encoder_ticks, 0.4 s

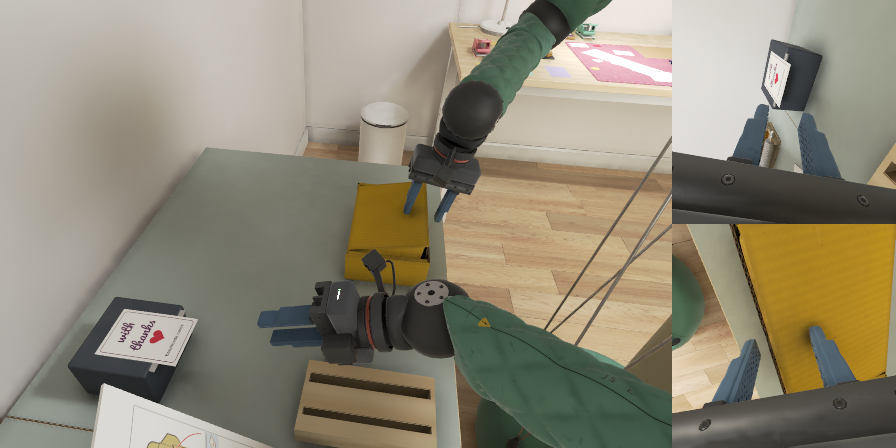R joints 26 30 -68 110 24 -87 -22, 552 -25 845, 20 0 -98, 98 0 20, 49. L joints 15 45 -54 99 -40 -42 5, 753 290 872, 95 -1 -33, -33 -2 -94, 30. Torso joints 945. Base. Camera 637 595 1328, 10 -75 -65, -99 -14 2
2347,2389,1273,3303,2324,1053,1797,49,2222,2561,1437,3175,1594,1573,2106,30,945,0,0,2048

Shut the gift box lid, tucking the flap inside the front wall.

2360,2365,1306,3243,2489,998,1749,49,2250,2488,1461,3034,1456,1643,2200,30,945,0,0,2048
